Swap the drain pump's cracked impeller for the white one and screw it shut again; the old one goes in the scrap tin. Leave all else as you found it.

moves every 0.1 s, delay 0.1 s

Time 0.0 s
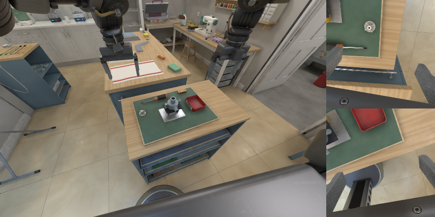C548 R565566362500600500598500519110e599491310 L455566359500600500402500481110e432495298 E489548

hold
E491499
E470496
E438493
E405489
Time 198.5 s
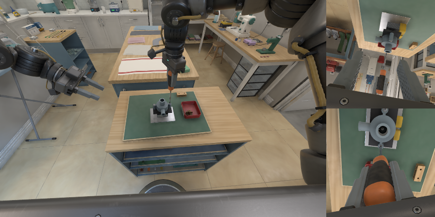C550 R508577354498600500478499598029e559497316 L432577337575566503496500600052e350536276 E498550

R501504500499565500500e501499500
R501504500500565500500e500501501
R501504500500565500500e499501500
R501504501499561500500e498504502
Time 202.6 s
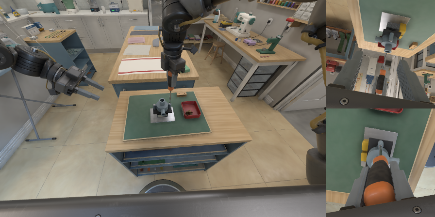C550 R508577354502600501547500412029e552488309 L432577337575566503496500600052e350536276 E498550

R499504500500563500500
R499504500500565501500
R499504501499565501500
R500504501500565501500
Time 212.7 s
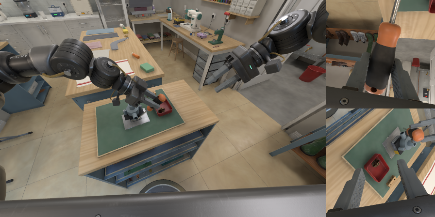C550 R543562329434575496425434496050e637520288 L494582327575566503496500600032e381536310 E498550

hold
L488502511499498504500
L477505522498496509500
L465507534497494514500
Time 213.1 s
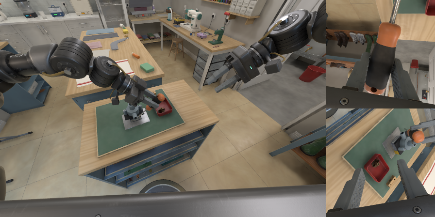C550 R543562329434575496425434496050e637520288 L490583331571570504494501600032e380534309 E498550

L459508539496493517500
L455508542496492518500
L454508543496492518500
L453509544496492519500e518476504
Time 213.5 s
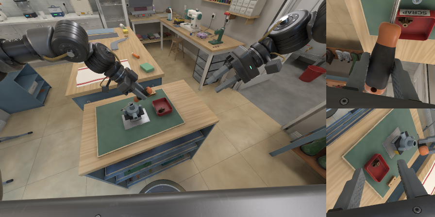C550 R543562329434575496425434496050e637520288 L473586347553584506484504599032e383526309 E498550

L454509543496492519500e524475506
L454508543497492519500
L453507543497492519500
L453507543496492519500
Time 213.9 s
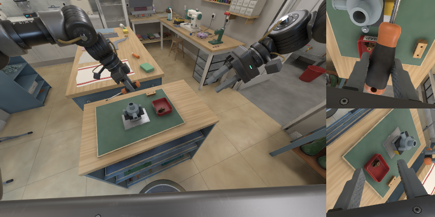C550 R543562329434575496425434496050e637520288 L455589364531595505473504596032e393518312 E498550

L455509542496492518500e549485514
L459516538497493517500e549493514
L465524532498494515500
L479536520
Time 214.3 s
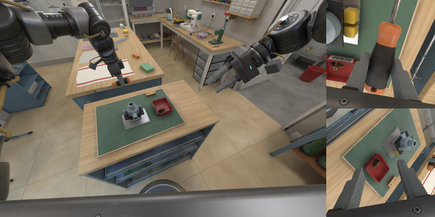C550 R543562329434575496425434496050e637520288 L439595378509600502463502593032e411516318 E498550

L491545509500498505500
L497550502
L500551500
L501550500
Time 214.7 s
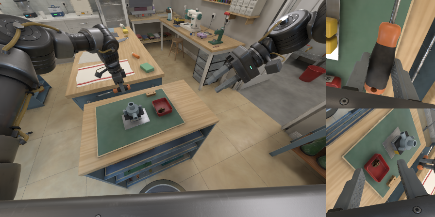C550 R543562329434575496425434496050e637520288 L437614381505600502461500592032e413528322 E498550

L501549500
L501544500
L500537500
L500526500
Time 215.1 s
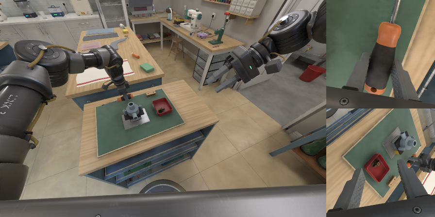C550 R543562329434575496425434496050e637520288 L437631381505600502461500592032e413540324 E498550

L500516499
L501507500
L500502500
hold
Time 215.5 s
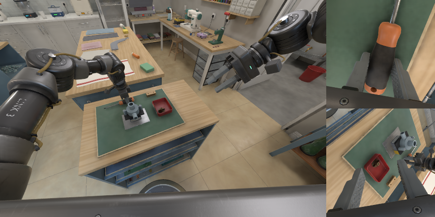C550 R543562329434575496425434496050e637520288 L437636381505600502461500592032e414543325 E498550

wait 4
L500499499
hold
hold
L500499500
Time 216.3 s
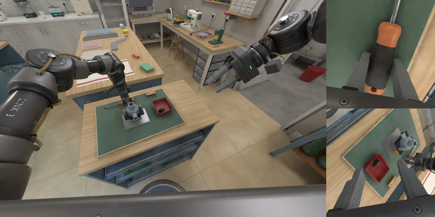C550 R543562329434575496425434496050e637520288 L437636381505600502461500592032e413543325 E498550

hold
L500499500500500500510
hold
hold
hold
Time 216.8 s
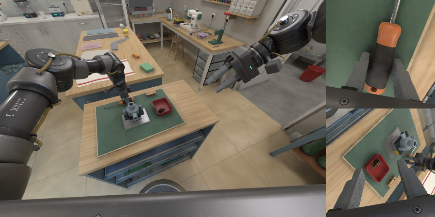C550 R543562329434575496425434496050e637520288 L437636381505600502461500592042e413543325 E498550

hold
hold
L500495500
L499485500
L499472499
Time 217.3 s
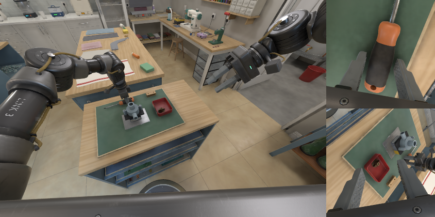C550 R543562329434575495425434496050e637520288 L437633381505600502461500592042e413542324 E498550

L499461499
L499452499
L499445499
L500442498
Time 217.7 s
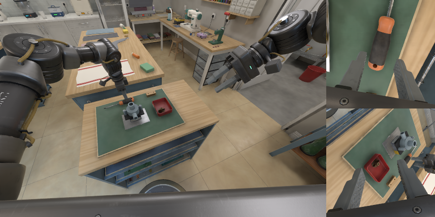C550 R543562329434575495425434496050e637520288 L436616381505600502461500592042e412530322 E498550

L501442495e502462490
L505449485e495462487
L511462468e481464482
L514476460e476470481
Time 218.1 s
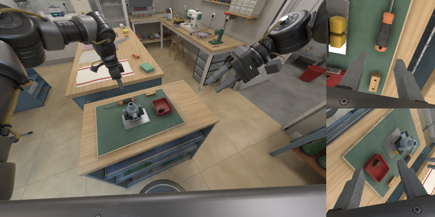C550 R543562329434575495425434496050e637520288 L438596375505600502461500592042e409516317 E498550

L513485463
L509492475
hold
hold
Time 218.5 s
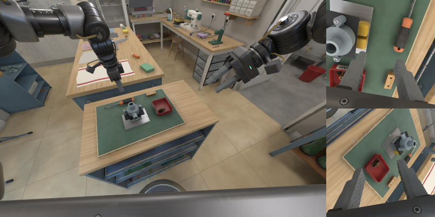C550 R543562329434575496425434496050e637520288 L442592364505600503461500592042e403511313 E498550

hold
L500500499
hold
hold
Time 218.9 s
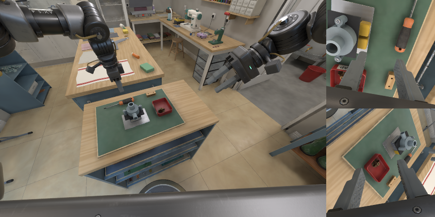C550 R543562329434575496425434496050e637520288 L442592364505600502461500592042e403511313 E498550

hold
hold
L500501501
hold
L500501500
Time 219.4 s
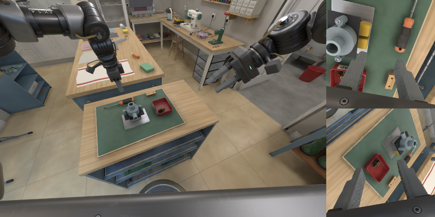C550 R543562329434575496425434496050e637520288 L442592364505600502461500592042e403511313 E498550

hold
hold
hold
hold
